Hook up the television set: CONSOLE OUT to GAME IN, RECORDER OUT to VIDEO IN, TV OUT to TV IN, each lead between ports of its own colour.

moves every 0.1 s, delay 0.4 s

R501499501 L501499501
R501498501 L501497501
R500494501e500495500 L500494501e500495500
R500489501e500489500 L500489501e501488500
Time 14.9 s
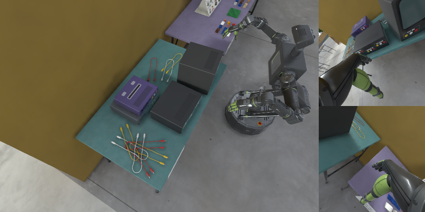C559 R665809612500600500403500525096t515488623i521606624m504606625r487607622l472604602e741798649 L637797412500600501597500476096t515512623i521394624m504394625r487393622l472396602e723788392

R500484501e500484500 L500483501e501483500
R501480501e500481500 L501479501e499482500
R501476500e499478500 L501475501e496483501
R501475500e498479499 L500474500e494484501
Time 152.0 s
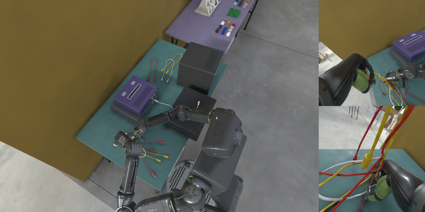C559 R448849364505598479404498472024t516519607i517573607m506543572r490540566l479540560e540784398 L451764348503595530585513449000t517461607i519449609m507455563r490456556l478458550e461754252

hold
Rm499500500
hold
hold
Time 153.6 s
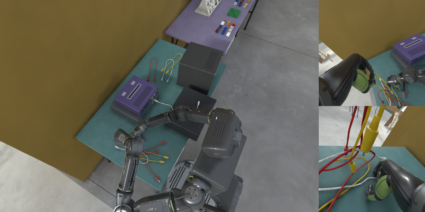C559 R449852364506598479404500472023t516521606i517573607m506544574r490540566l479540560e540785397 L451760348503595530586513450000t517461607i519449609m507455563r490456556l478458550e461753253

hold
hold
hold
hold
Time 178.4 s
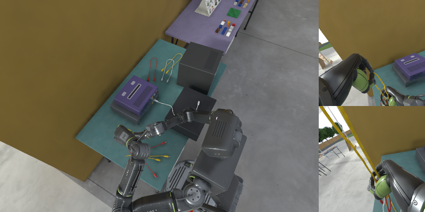C559 R452786339452553430418500557000t518539606i519550607m506544567r491540558l479540553e552795399 L456730343493588547584531455000t517461607i519449609m507455563r490456556l478458550e460742252

Rr499501499
Rr500502499
hold
hold
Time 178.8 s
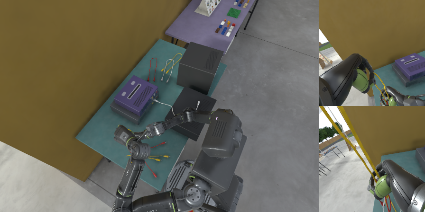C559 R452786339452553430418500557000t518539606i519550607m506544564r490541557l478542551e552795399 L456730343493588547584531455000t517461607i519449609m507455563r490456556l478458550e460742252

R500503500502499499500 L503496500501500501500
R498507500503498498500 L503493500
R497511500503498498500e496494504 L503489501501500501500
R496514500504497498500e496494504 L504487501501500501500
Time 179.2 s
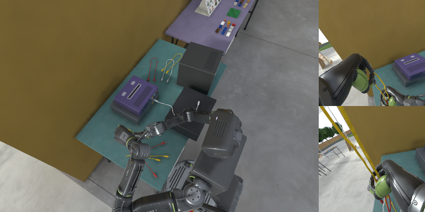C559 R452786339452553430418500557000t518539606i519550607m506545563r490543556l478542551e552795399 L456730343493588547584531455000t517461607i519449609m507455563r490456556l478458550e460742252

R495519502506496497500 L505487501502500501500
R494521501507495496500 L504488500
R493523500507494496500 L504488500501500501500
R493522501508494497500 L504489500501500501500
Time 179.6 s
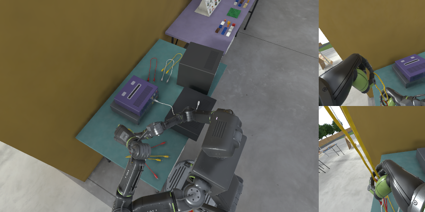C559 R451790339455556430416501555000t518539606i519550607m506545563r490543556l478542551e551793400 L457728343492588548584532455000t517461607i519449609m507455563r490456556l478458550e459741253

R494522501508494497500 L503491501
R495522501508494496500 L503493501501501500500
R495521501508494496500 L503495501
R495520501507494497500
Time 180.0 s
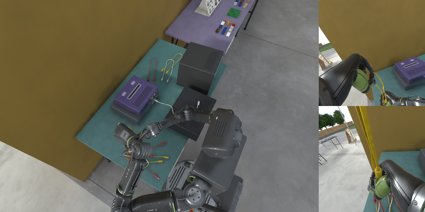C559 R447801339465566434412500547000t518539606i519550607m506545563r490543556l478542551e548790401 L458722344491586550583534456000t517461607i519449609m507455563r490456556l478458550e459738254

R496515501506495498500
R498512501505496499500
R500505501
hold
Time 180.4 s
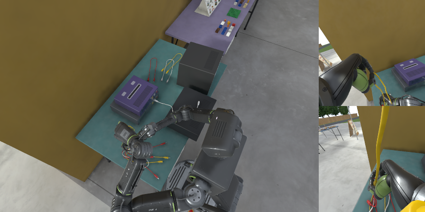C559 R444811340475575439408500539000t518539606i519550607m506545563r490543556l478542551e544787400 L458720344491586551583535456000t517461607i519449609m507455563r490456556l478458550e459737255

R502499501500500500500
hold
hold
hold
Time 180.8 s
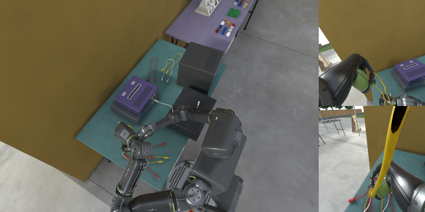C559 R443816340479579442406500534000t518539606i519550607m506545563r490543556l478542551e543786399 L458720344491586551583535456000t517461607i519449609m507455563r490456556l478458550e459737255

hold
R501498500
hold
hold
